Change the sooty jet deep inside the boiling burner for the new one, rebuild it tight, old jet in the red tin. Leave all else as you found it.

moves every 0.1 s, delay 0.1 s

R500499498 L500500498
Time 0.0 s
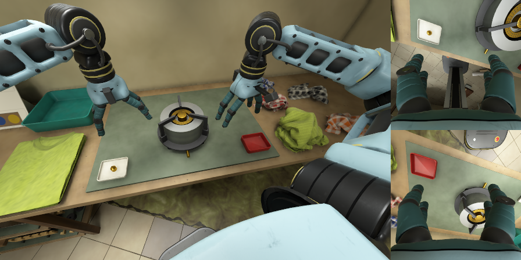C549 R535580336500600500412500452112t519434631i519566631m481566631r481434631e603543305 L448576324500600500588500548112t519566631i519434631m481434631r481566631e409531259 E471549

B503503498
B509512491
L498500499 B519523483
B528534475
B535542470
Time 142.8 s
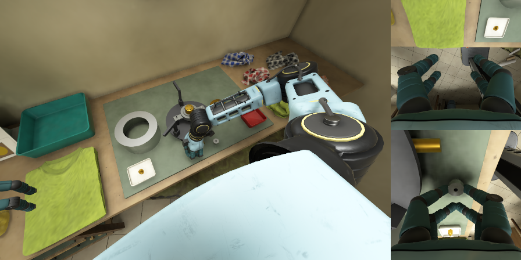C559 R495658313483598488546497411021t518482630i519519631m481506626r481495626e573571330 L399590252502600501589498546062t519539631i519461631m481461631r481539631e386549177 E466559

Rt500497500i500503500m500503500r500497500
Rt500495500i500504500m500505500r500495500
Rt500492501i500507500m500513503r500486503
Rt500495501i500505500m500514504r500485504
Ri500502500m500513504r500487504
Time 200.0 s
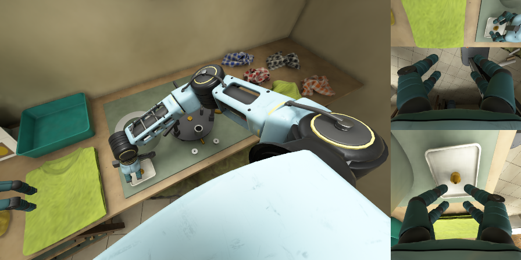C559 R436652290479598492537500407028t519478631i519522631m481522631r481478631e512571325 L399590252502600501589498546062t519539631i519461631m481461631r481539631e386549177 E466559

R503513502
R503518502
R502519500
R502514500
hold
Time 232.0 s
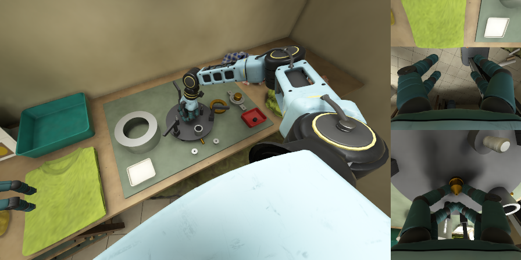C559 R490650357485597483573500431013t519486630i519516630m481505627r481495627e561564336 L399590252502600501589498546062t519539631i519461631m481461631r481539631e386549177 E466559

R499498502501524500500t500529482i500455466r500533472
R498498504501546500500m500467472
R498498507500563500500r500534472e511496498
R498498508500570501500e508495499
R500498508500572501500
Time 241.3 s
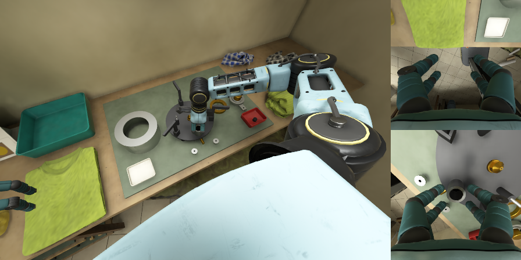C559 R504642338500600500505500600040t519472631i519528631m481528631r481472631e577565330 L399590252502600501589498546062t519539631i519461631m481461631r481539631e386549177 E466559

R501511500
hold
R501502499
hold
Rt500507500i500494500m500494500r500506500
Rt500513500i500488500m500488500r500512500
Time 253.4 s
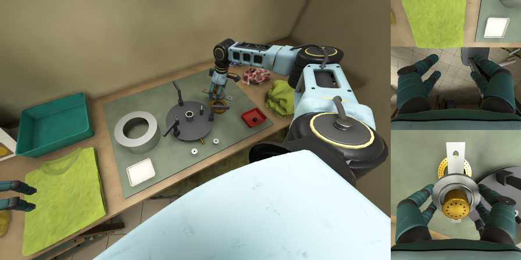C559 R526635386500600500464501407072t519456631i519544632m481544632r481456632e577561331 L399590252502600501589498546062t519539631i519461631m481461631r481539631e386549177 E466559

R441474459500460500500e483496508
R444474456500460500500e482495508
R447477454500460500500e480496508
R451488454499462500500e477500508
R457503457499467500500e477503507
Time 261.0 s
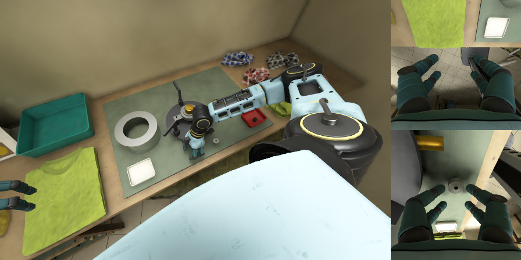C559 R496657313481596481552493415036t519474631i519526631m481526631r481474631e575571329 L399590252502600501589498546062t519539631i519461631m481461631r481539631e386549177 E466559

hold
hold
Rt500505500i500494500m500494500r500506500
R501499499t500503500i500497499m500497500r500503499
Rt500508498i500486496m500487496r500514496
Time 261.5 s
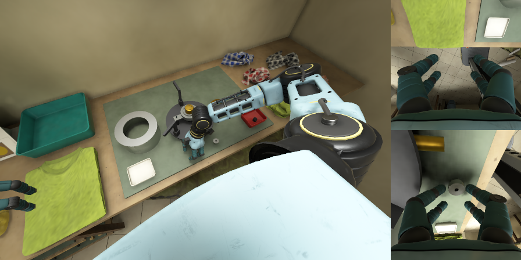C559 R495657313481596481553493415031t519476631i519524631m481524631r481476631e575572329 L399590252502600501589498546062t519539631i519461631m481461631r481539631e386549177 E466559

Rt500504500i500495500m500495500r500505500
Rt500503501r500503501
Rt500498501i500503501m500499502r500501502
Rt500502500i500495499m500497500r500503500
Rt500510496i500482493m500485494r500515494
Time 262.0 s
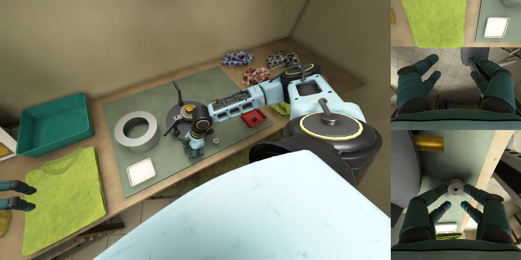C559 R496657313481596481553493415026t519479631i519521631m481517631r481483631e575572329 L399590253502600501589498546062t519539631i519461631m481461631r481539631e386549177 E466559

Rt500520492i500471487m500474487r500526487
Rt500522490i500469484m500474485r500526485
Ri500469484m500482489r500519489
hold
Rt500520492
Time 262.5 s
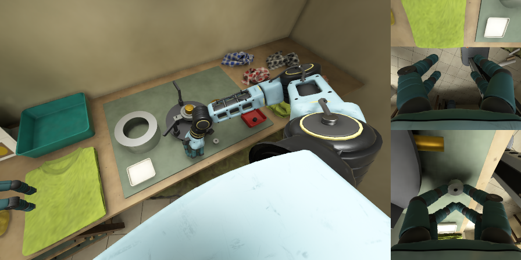C559 R496657313481596481553493415020t519481630i519518630m481505626r481495627e575572329 L399590252502600501589498546062t519539631i519461631m481461631r481539631e386549177 E466559

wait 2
R500484500
R499468502
R496449507
R493438513
R488434522500499500500e499476506
R482435531500498500500e491478509
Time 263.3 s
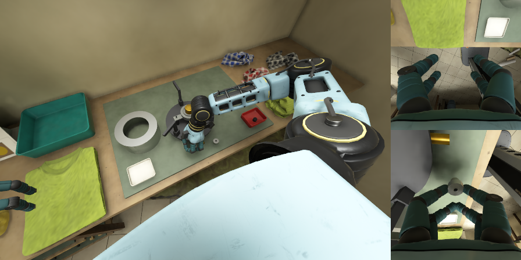C559 R494644315481596481552493415020t519481630i519518630m481505626r481495627e577567330 L399590252502600501589498546062t519539631i519461631m481461631r481539631e386549177 E466559

R476442540500497500500e481481512
R471450547500497500500
R468460554500497500500
R467472557500497500500
R468495554
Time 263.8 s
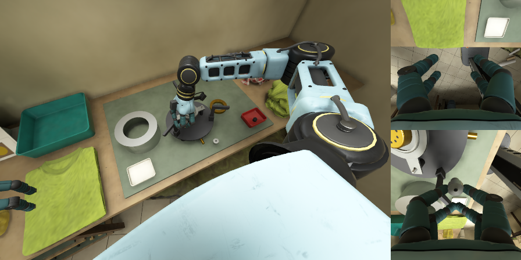C559 R484621332482596480555493417020t519481630i519518630m481505626r481495627e570559334 L399590253502600501589498546062t519539631i519461631m481461631r481539631e386549177 E466559

R473518547501498500500
R482533531
R491535517e482511501
R498525506
hold
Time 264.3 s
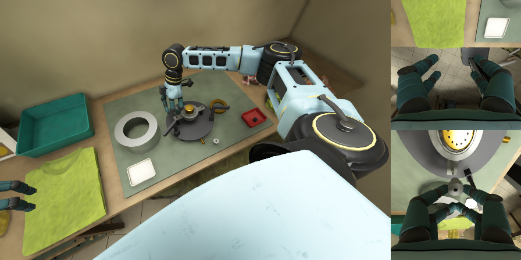C559 R474625349483596479558492419020t519481630i519518630m481505626r481495627e556563337 L399590252502600501589498546062t519539631i519461631m481461631r481539631e386549177 E466559

hold
hold
hold
R501500499
R501500499
R501500499
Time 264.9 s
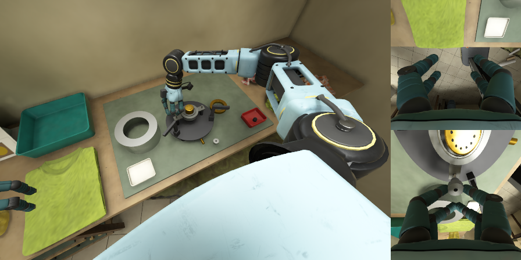C559 R474629350483597480557494418020t519482630i519518630m481505626r481495627e555563337 L399590252502600501589498546062t519539631i519461631m481461631r481539631e386549177 E466559

R501500499
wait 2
R501500499
R501502499
R501503498
R501505499
R501505499
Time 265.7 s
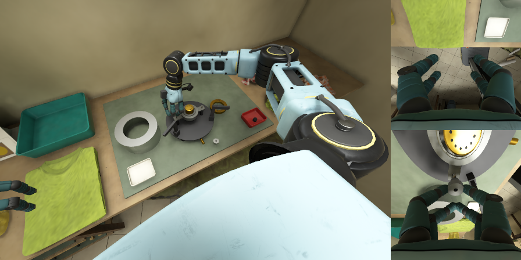C559 R474630349483597480557494418020t519482630i519518630m481505626r481495627e555564337 L399590252502600501589498546062t519539631i519461631m481461631r481539631e386549177 E466559

R501506499
R501506499i500468483
R501506499
R501505499
R501505499
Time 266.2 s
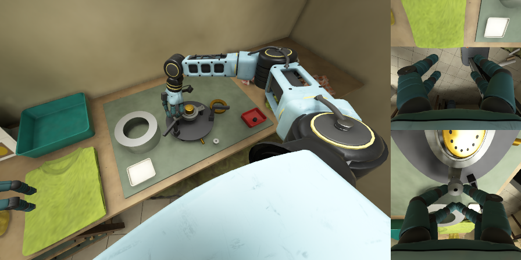C559 R474633349483597480558494418020t519481630i519518630m481505626r481495627e555565337 L399590252502600501589498546062t519539631i519461631m481461631r481539631e386549177 E466559

R501505499
R501505499
R501504500
hold
hold
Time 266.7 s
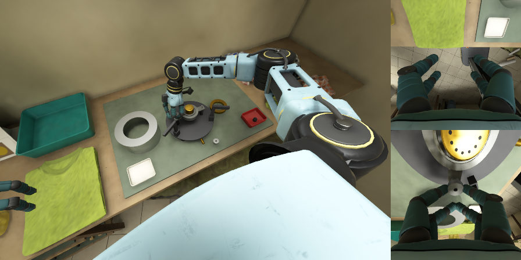C559 R474635349483597480558494418020t519481630i519518630m481505626r481495627e555566336 L399590252502600501589498546062t519539631i519461631m481461631r481539631e386549177 E466559

R501500499
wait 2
R500500500500507500500t500518494i500471486m500485492r500515492
R500500501500516500500t500516494i500473487m500487493r500513493
R499500503500529500500t500515495i500474488m500489494r500512494
R499500504500540500500t500514496i500476490m500490496r500510495
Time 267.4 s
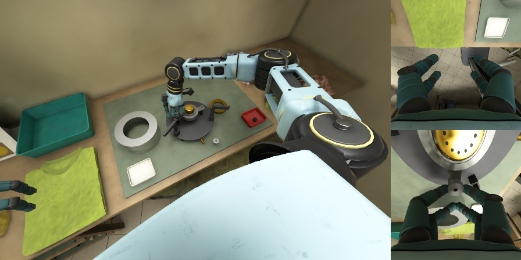C559 R474635350481597482549494413021t519481630i519518630m481506627r481495627e555566336 L399590252502600501589498546062t519539631i519461631m481461631r481539631e386549177 E466559

R500500506500550499500t500513496i500478490m500492496r500509495e510498499
R500500507500556499500t500512496i500479491m500492496r500508496e510496499
R501501507500560498500t500511496i500481492m500494497r500506497e505496500
R503501507501562498500t500510497i500482493m500495498r500505498e502498500
R504501506501563497500m500496498r500504498e496499501
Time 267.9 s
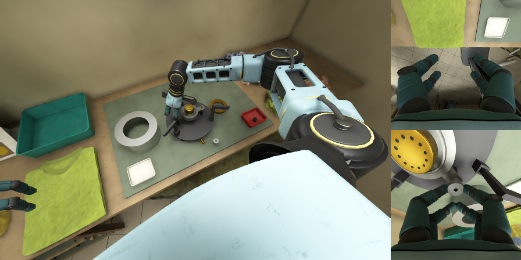C559 R473635353476597500476494403021t518481631i519518630m481506627r481494627e559565336 L399590252502600501589498546062t519539631i519461631m481461631r481539631e386549177 E466559

R505501506500563496500i500483493
R506501505500563496500t500510497i500483494r500504498
R507501504500563495500i500484494m500497498
R508501503500563494500t500509497
R507501502500555494500t500507498i500488496m500497499r500503499
